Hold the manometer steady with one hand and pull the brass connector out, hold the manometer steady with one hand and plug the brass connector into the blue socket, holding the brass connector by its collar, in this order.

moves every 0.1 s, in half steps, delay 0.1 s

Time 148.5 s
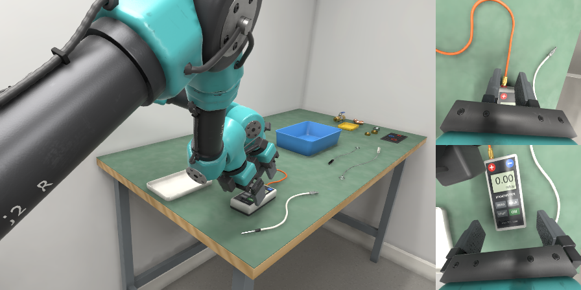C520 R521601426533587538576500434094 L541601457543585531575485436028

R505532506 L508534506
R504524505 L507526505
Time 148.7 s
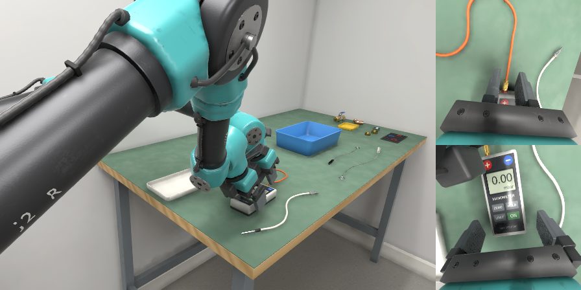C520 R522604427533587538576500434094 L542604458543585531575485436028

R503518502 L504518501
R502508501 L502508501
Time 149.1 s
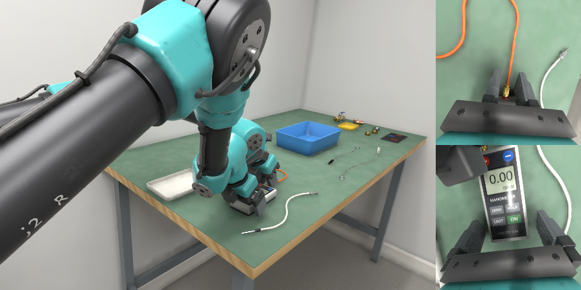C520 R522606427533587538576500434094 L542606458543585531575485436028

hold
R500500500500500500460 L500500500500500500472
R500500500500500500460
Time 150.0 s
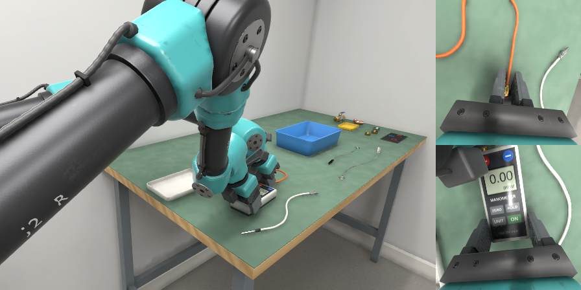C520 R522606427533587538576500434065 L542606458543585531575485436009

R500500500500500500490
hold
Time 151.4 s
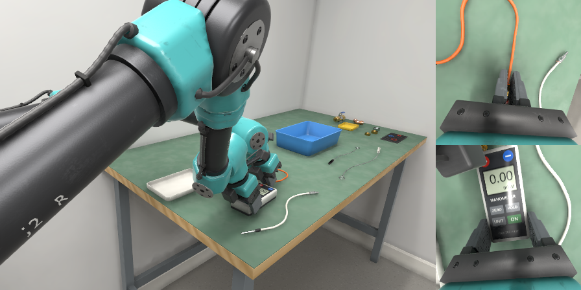C520 R522606427533587538575500434065 L545606461543585530575484436008

L518502505
L522500496
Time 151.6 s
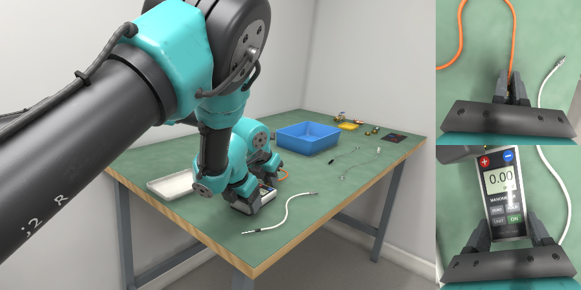C520 R522606427533587538575500434065 L546606462543585530575484436008

L525500488
L524500483
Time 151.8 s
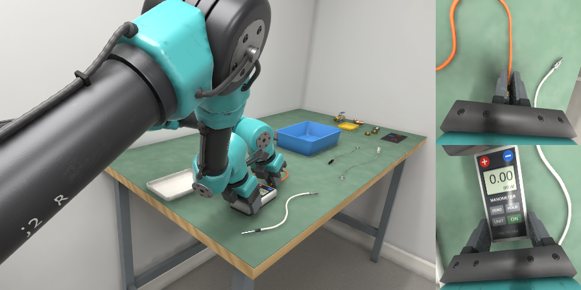C520 R522606427533587538576500434065 L549606460543585530575484436008

L518500478
L511500481
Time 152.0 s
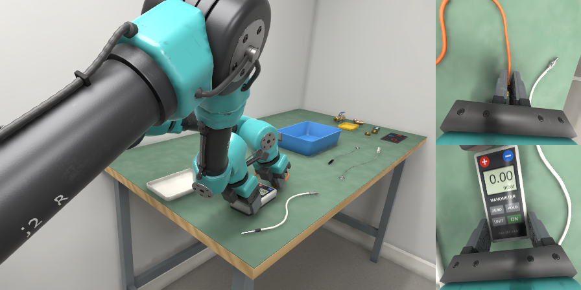C520 R522606427533587538576500434065 L551606457543585531575485436008

L502498487
L495500489
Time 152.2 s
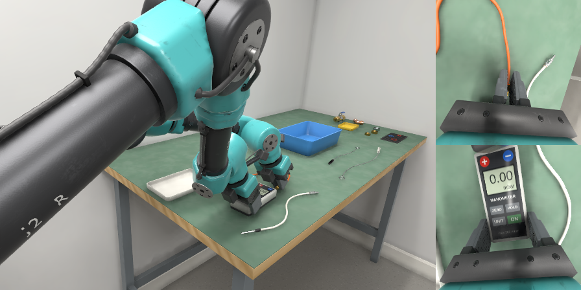C520 R522606427533587538575500434065 L552606456543585531575485436008

hold
L500500497
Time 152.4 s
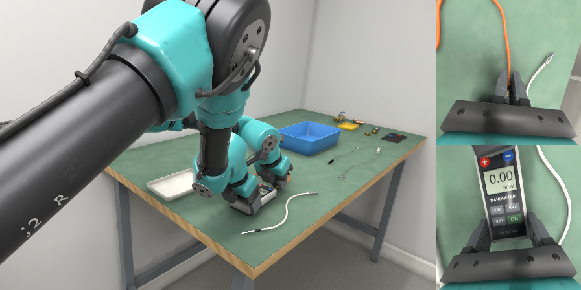C520 R522606427533587538576500434065 L551606456544585531575484436008

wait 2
L500500500
L498500499
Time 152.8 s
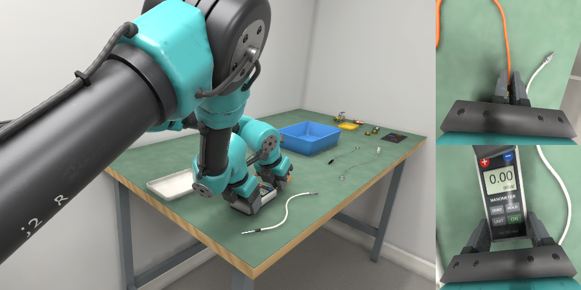C520 R522606427533587538576500434065 L551606456543585531575484436008

L496500495
L495500494
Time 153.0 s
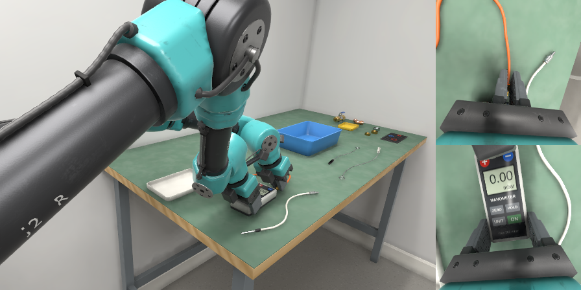C520 R522606427533587538575500434065 L551606455544585531575484436008

L492502490
L492502490
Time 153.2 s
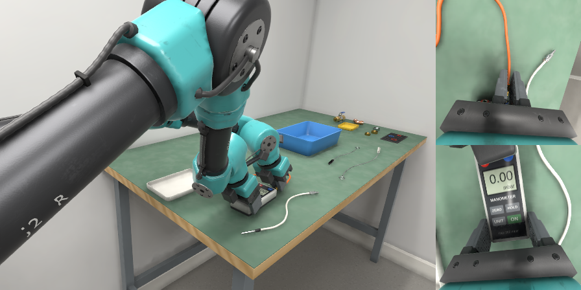C520 R522606427533587538575500434065 L550606454544585531575484436008

L492500490
L492502490499500502500
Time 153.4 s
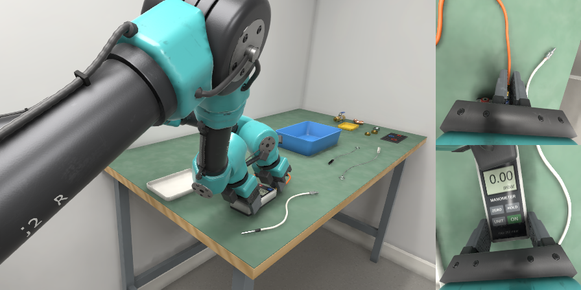C520 R522606427533587538575500434065 L549606454544584531575484436008

L491502489
L489502488
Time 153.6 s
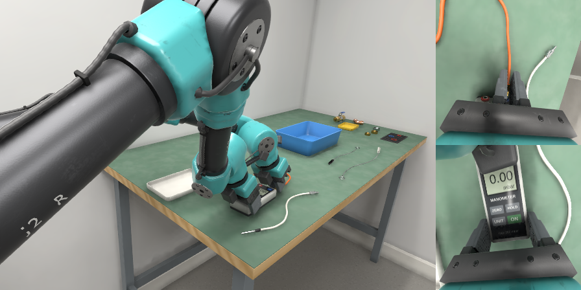C520 R521606426533587538575500434065 L549606453544584531575485436008

L489502488496500502500
L489502485
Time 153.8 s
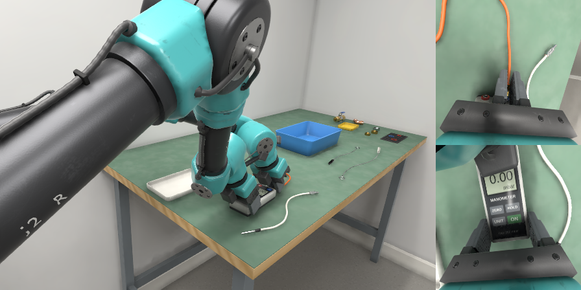C520 R521606426533587538575500434065 L548606452544585531576484437008

L490502486
R502500501 L502500501500500500500
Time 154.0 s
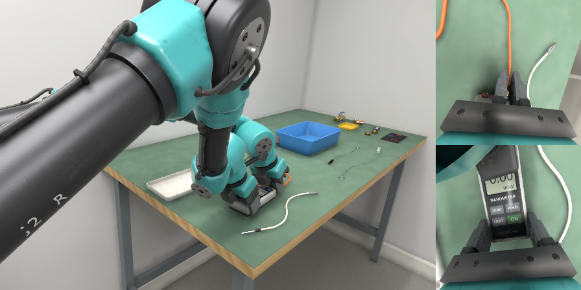C520 R521606426533587537575500434065 L548606452544584531575484436008

L503500502499500502500
hold
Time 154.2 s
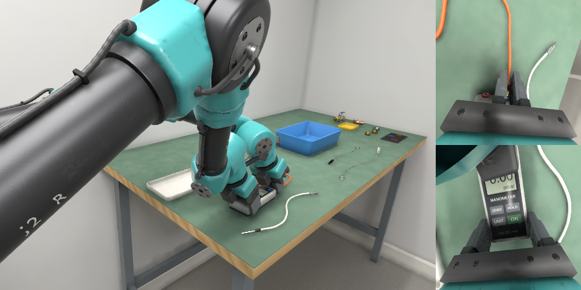C520 R521606426533587538575500434065 L548606452544585531576484436008

hold
hold
hold
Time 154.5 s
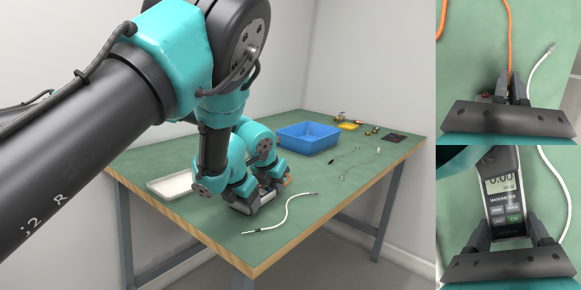C520 R521606426533587538575500434065 L548606452543585530576484436008

L502500501
L503500502
hold
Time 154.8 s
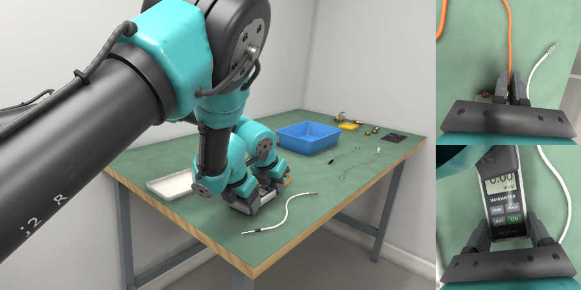C520 R522606426533587538575500434065 L548606452543585530576484436008

hold
R498500499500500500529 L502500501501500498523
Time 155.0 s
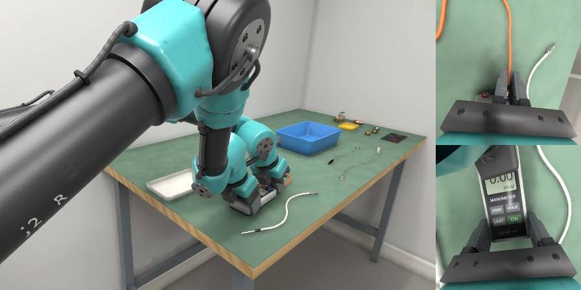C520 R522606427533587538575500434065 L548606452543585530575484436008

hold
hold
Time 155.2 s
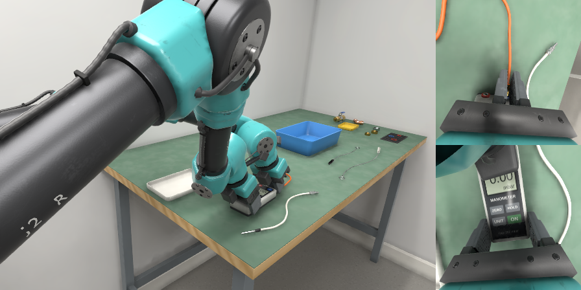C520 R521606426533587537575500434070 L548606452544585530575484436016

hold
hold
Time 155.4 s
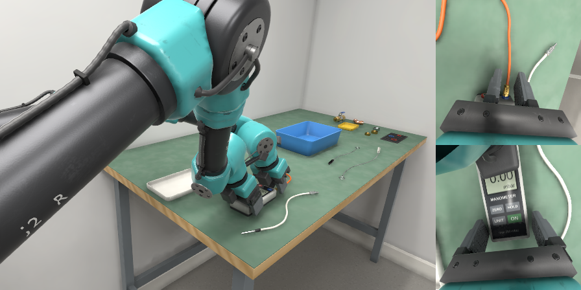C520 R521606426533587538575500434092 L548606452544585531575484436031

hold
R500498500 L499498502
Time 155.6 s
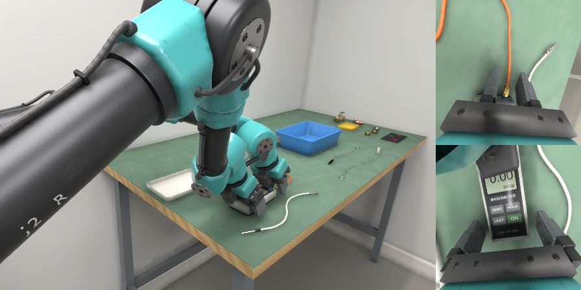C520 R521606426533587538575500434094 L548606452544585531575484436031

R498484496 L496486499
R494468491 L495472497
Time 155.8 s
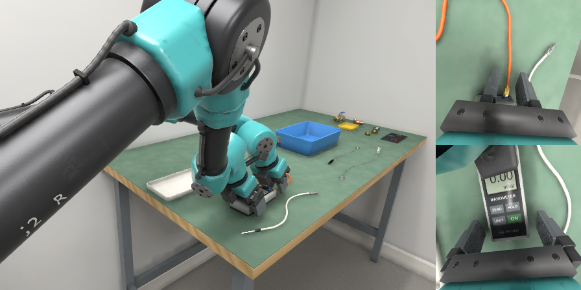C520 R521605426533587538575500434094 L548605452544585531575484436031

R491448484 L492454494
R488434475 L485438497
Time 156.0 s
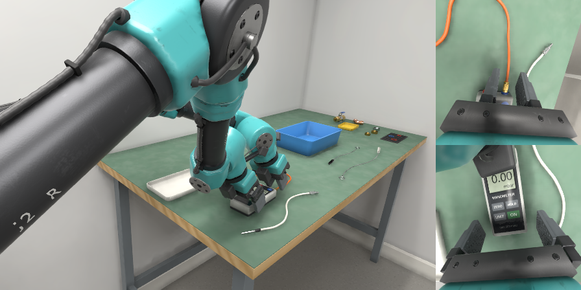C520 R520597424533587538575500434094 L547599451544584531575484436031

R485420458 L478420504
R486420444 L476414510
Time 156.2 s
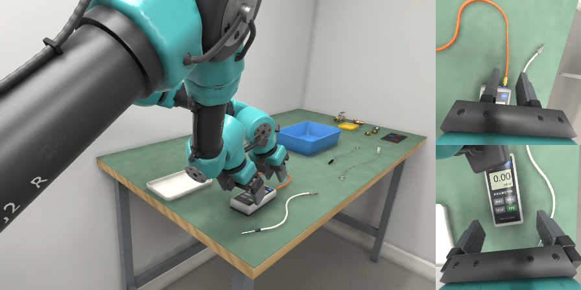C520 R518588418533586538575500434094 L544589452544584531575484436031

R486428446 L480422511
R490444459 L484442509
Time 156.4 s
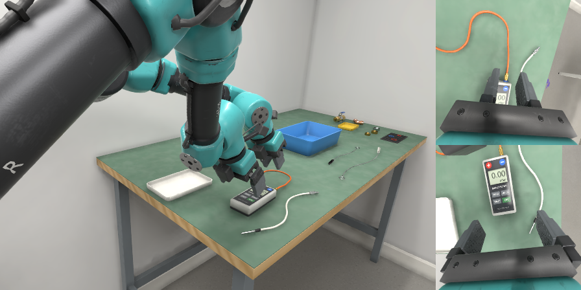C520 R517581413533586538575500434094 L542581453544584531575484436031

R493470478 L491470506
hold
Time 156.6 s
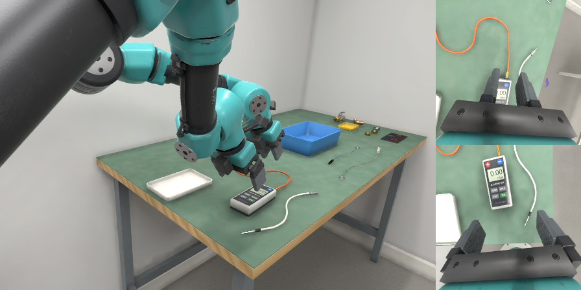C520 R516578411533587538575500434094 L541579454544584531575484436031

L500502500
hold
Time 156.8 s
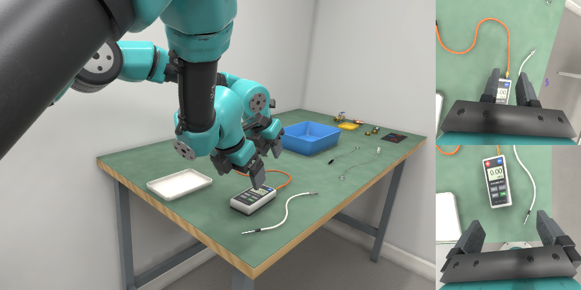C520 R516578411533587538575500434094 L541579454544585531575484436031

hold
hold
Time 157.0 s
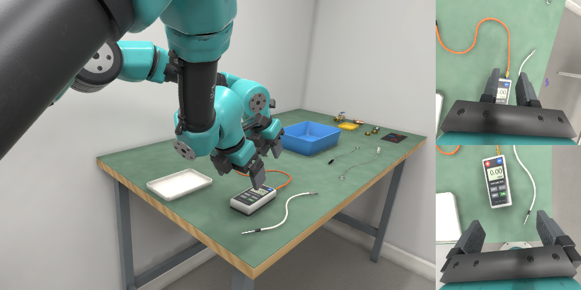C520 R516578411533587538575500434094 L541579454544585531575484436031

hold
hold
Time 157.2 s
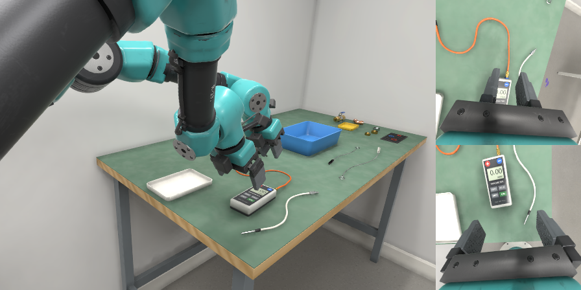C520 R516578411533587538575500434094 L541579454544585531575484436031

hold
hold
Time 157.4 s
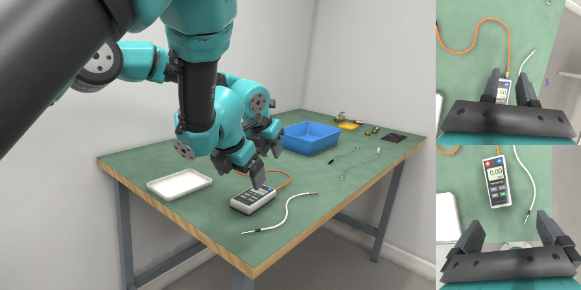C520 R516578411533587538575500434094 L541579454544585531575484436031

done
